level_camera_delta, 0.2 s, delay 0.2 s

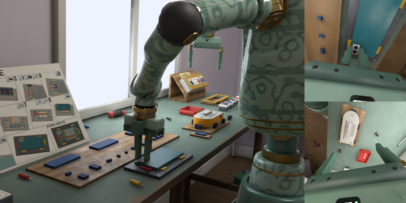R 229 158 1558, 0 100 0, -100 0 3, 110. L -11 378 1022, 0 100 0, 86 0 -51, 19. Camera 415, 1 20 98, 100 -5 0

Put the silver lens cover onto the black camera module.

R500500500 L499497500500500500515
